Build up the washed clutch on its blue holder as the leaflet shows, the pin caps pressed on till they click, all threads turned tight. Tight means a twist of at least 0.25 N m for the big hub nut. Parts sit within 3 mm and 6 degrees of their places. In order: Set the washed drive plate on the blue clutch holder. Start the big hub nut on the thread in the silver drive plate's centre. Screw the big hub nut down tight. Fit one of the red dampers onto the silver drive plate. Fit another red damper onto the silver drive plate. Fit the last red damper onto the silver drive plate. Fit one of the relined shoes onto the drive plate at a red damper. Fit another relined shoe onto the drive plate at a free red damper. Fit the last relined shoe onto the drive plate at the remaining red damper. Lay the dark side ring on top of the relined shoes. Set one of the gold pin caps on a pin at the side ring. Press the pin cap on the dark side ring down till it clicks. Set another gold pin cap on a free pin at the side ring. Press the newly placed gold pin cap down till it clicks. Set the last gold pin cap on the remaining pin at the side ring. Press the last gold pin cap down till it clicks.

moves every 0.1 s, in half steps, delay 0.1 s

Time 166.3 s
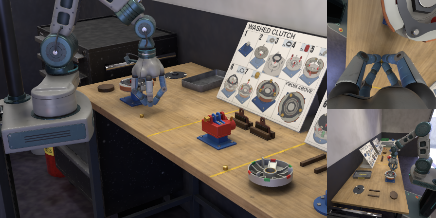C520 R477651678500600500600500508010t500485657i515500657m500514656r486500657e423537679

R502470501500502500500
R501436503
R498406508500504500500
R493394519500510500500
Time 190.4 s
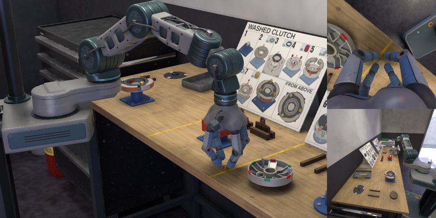C520 R531655564500600500459500591028t500476658i523500658m500524657r477500658e483568612

R500514500
hold
Ri501500500
Rt500506500i494500500m500494500r506500500
Rt500504499i497500499m500497499r503500499
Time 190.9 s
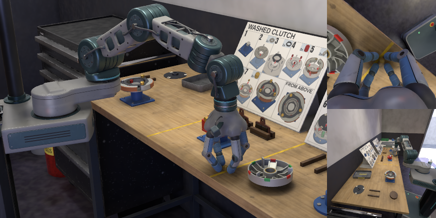C520 R531658564500600500459500591028t500477658i523500657m500524657r477500657e483570612

Rt500505498i493500497m500493497r507500497
Rt500504498i493500497m500494497r507500497
hold
Rr503500499
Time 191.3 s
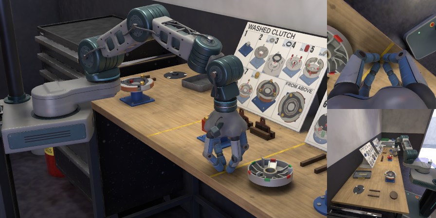C520 R531658564500600500459500591015t500483656i516500655m500517655r484500655e483570612

R500498500m500498500
hold
R500494500
R500482500
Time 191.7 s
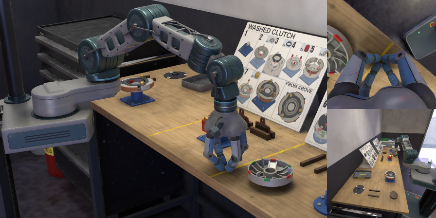C520 R531658564500600500459500591013t500484656i515500655m500515655r485500655e483570612

R500472500
R500468500
R500470500
R500482500
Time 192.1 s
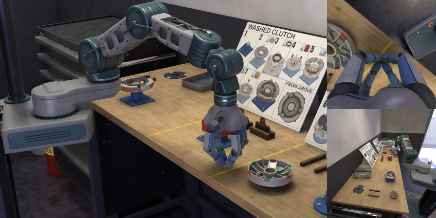C520 R531653564500600500459500591012t500484656i515500655m500515655r485500655e482568613

hold
hold
hold
hold
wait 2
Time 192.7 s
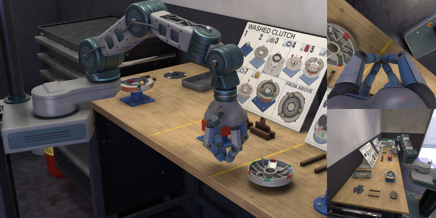C520 R531651564500600500459500591012t500484656i515500655m500515655r485500655e482567613

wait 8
R500494500
R500470504
R498442511500498500500
R497420533
R494410557500496500500
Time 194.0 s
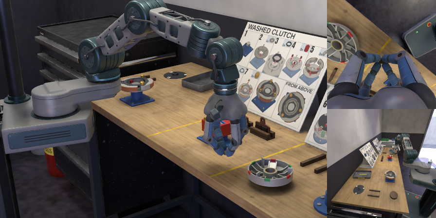C520 R531643565500600500458500591012t500484656i515500655m500515655r485500655e480562616

R491418583500494500500
R488436600499492502500
R483454611501492503500e465464584
R480464616502494501500e459468582
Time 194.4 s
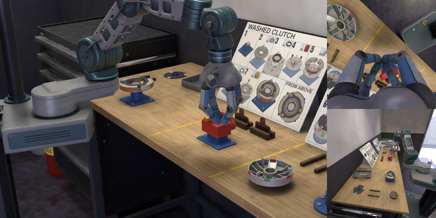C520 R530628581501600499455501589012t500484656i515500655m500515655r485500655e475554628

R473472617502494501500e452468581
R469478616502492501500
R466484617501492503500
R463486615499494502500
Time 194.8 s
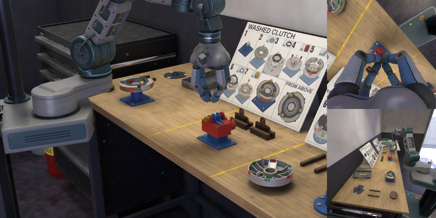C520 R523622608501600500450500586012t500484656i515500655m500515655r485500655e462545649

R458488615500494500500
R455490613502492501500
R451492611502492501500
R447494610501494503500
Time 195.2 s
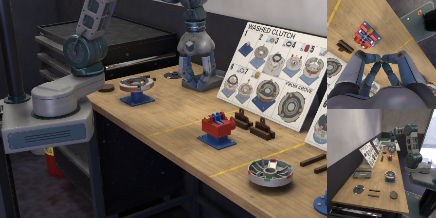C520 R515620629501600500446501584012t500484656i515500655m500515655r485500655e451541660

R443496608502494501500
R440498606502492501500
R436498604500492500500
R435498603499492502500
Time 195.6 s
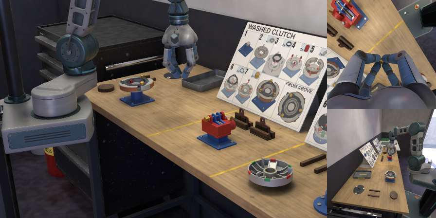C520 R503619652501600500442500581012t500484656i515500655m500515655r485500655e435537672

R431500601501492503500
R429502597502494501500
R424502594502494501500
R420504592502492501500
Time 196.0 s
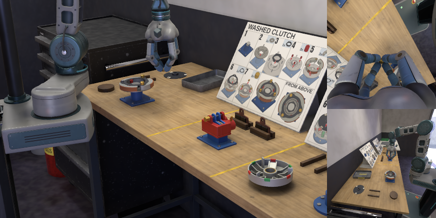C520 R487619676501600500437501578012t500484656i515500655m500515655r485500655e414535679

R419506590502490501500
R417508586500492500500
R414514584499492502500
R411522580501490503500
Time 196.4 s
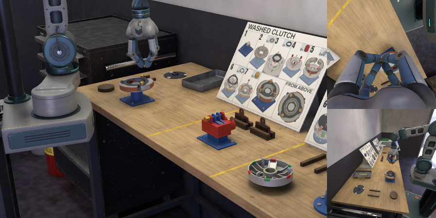C520 R469621695501600499433501574012t500484656i515500655m500515655r485500655e400534679

R415536573502490501500
R424550562502492501500e470500503
R452558539502494501500
R479556516
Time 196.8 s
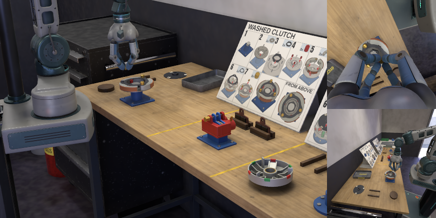C520 R454628709500600500429501570012t500484656i515500655m500515655r485500655e394534678

R499534502
R501512498500500500500
hold
hold
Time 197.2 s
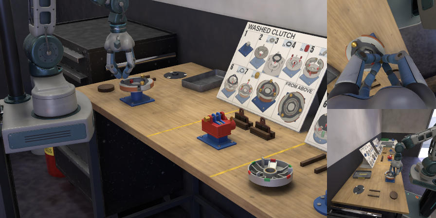C520 R451635711500600500428500569012t500484656i515500655m500515655r485500655e396535680

hold
hold
R501502498r501500500
R503504499i499500500m500499500
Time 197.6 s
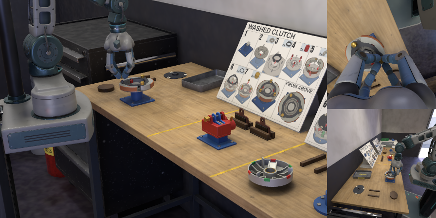C520 R451635710500600500428500569012t500484656i515500655m500515655r485500655e396535680

R503506499
R501508498r501500500
R501510498
R500510500i499500500m500500499
